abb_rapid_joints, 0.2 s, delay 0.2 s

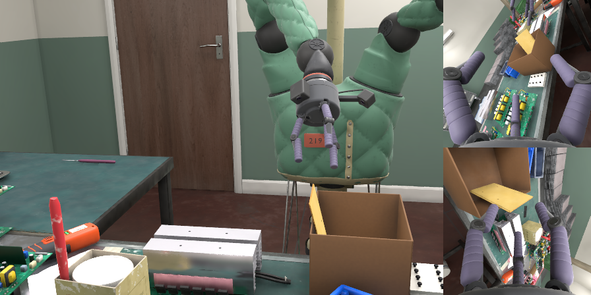R joints -15 19 67 50 77 -20 -15, 720 -4 980, 77 9 -63, 56 39 73, 65. L joints 39 43 13 83 72 78 11, 594 297 993, 52 -85 -7, -82 -47 -34, 102. Torso joints 245. Camera 1592 39 1236, -93 -24 -27, -24 97 -4
T_ROB_R: MoveAbsJ [-15.4,19.1,67.0,49.8,77.2,-19.8,-14.5], vmax, fine, tool0;
T_ROB_R: g_MoveTo 64.7;
T_ROB_L: MoveAbsJ [38.9,42.8,12.7,83.5,72.2,77.7,10.8], vmax, fine, tool0;
T_ROB_L: g_MoveTo 102.0;
Set_torso [244.9];

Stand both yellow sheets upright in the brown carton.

T_ROB_R: MoveAbsJ [-17.0,13.3,65.8,56.6,79.9,-20.8,-16.2], vmax, fine, tool0;
T_ROB_R: g_MoveTo 101.6;
T_ROB_L: MoveAbsJ [38.9,42.8,12.7,83.4,72.3,77.6,10.8], vmax, fine, tool0;
